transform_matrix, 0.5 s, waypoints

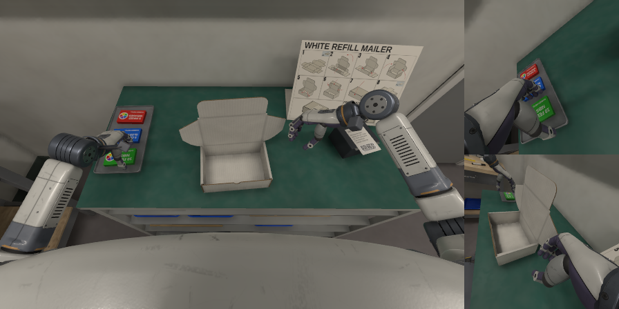R 471 -213 954, -24 26 -94, 66 75 4, 34, tips 15 23 125, 21 71 125, 4 71 125, -13 72 122, -27 74 109. L 467 365 884, 0 0 -100, -100 -8 0, 82, tips 15 2 124, 21 -95 125, 4 -95 125, -13 -96 122, -28 -96 106. Base. Head 0 60. Camera 117 0 1485, 50 0 -87, 0 -100 0
right matrix: -0.712 0.659 -0.240 0.471 0.608 0.751 0.259 -0.213 0.351 0.039 -0.936 0.954; gripper: 0.034; thumb: 0.015 0.023 0.125; index: 0.021 0.071 0.125; middle: 0.004 0.071 0.125; ring: -0.013 0.072 0.122; little: -0.027 0.074 0.109
left matrix: 0.084 -0.996 -0.005 0.467 -0.996 -0.084 -0.004 0.365 0.003 0.005 -1.000 0.884; gripper: 0.082; thumb: 0.015 0.002 0.124; index: 0.021 -0.095 0.125; middle: 0.004 -0.095 0.125; ring: -0.013 -0.096 0.122; little: -0.028 -0.096 0.106
base: 0.000 0.000 0.000
head: 0.001 1.046

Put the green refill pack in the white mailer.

right matrix: -0.460 0.869 -0.182 0.507 0.711 0.484 0.511 -0.220 0.532 0.106 -0.840 0.953; gripper: 0.033; index: 0.021 0.072 0.125
left matrix: 0.086 -0.996 0.000 0.495 -0.996 -0.086 -0.001 0.428 0.001 0.000 -1.000 0.872; index: 0.021 -0.095 0.126; middle: 0.004 -0.096 0.125; little: -0.028 -0.097 0.106
